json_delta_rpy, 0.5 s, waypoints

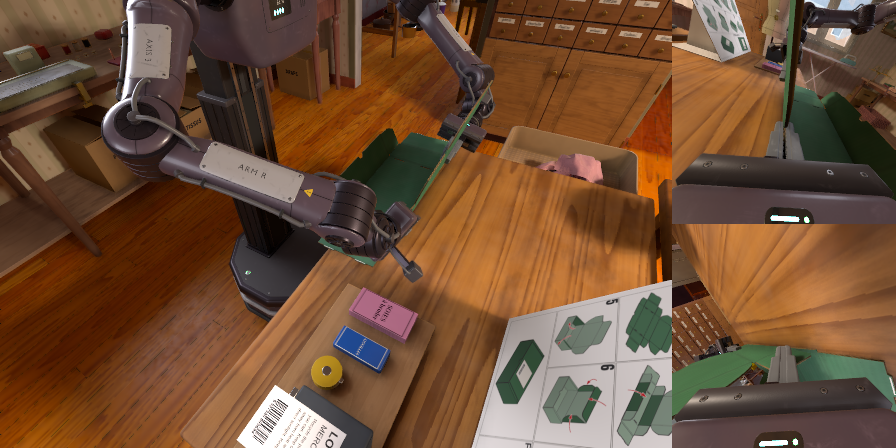R 513 -179 804, 6 77 -63, -38 -57 -73, 0. L 511 100 815, -7 -97 -23, -97 1 23, 3. Base. Camera 655 -658 1324, -38 58 -72, 86 51 -4

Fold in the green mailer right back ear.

{"right": {"position": {"x": -52.6, "y": 43.3, "z": 10.1}, "rotation": {"roll": 6.6, "pitch": 6.7, "yaw": -14.4}}, "left": {"position": {"x": -0.3, "y": 0.1, "z": -0.8}, "rotation": {"roll": 0.2, "pitch": -0.3, "yaw": 0.1}, "grip": 0.00}}
